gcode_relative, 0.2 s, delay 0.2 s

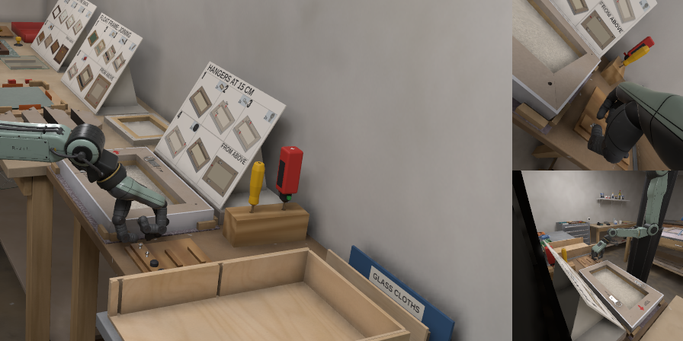R 390 -268 22, -4 -19 -98, 95 -32 2, 5, tips 22 39 129, 24 74 130, 8 53 89, -14 48 79. Camera -582 -1372 783, 72 60 -36, 67 -73 12

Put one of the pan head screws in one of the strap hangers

G91 G1 X0.0 Y-0.1 Z-2.0 A0.0 B0.0 C0.0 S4.9
